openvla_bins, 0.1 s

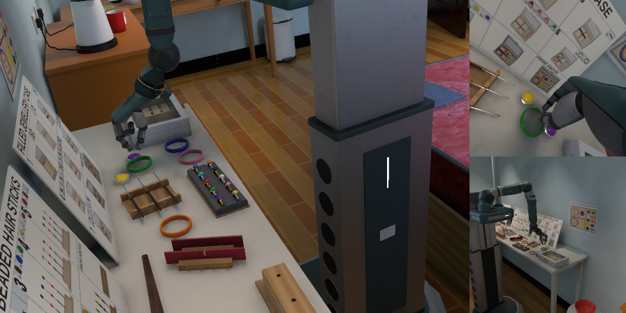R -250 -27 1272, 12 87 47, -98 18 -7, 0, tips 17 38 123, 16 58 124, 6 44 65. Base. Camera 615, -14 -87 -47

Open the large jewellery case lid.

128 128 128 128 128 128 17 128 127 128 128 129 128 128 128 129 128 128 128
